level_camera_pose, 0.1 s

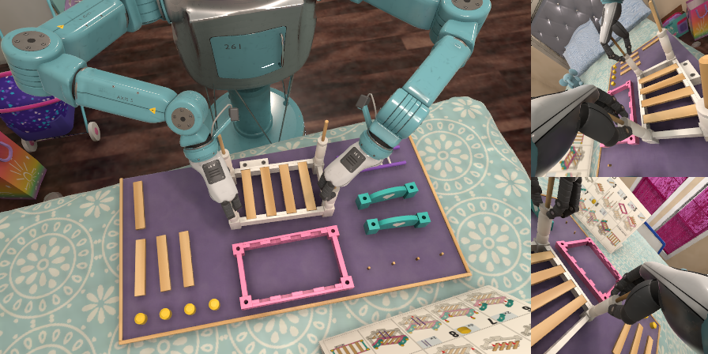R -104 712 300, 0 100 -1, 39 0 -92, 15, tips 14 32 123, 24 61 125, 6 63 125. L 129 712 329, 0 100 0, 81 0 59, 14, tips 17 -33 124, 25 -63 125, 6 -62 124. Base. Camera 876, -3 89 45, 100 3 0
R474678325500600499539500408015t500500500i500500500m500500500 L532678332500600500581500559014t500500500i500500500m500500500 B500500500

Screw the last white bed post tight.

R474678325500600499539500408017t500499500i500502500m500502500 L532678332500600500581500559016t500501500i500499500m500498500
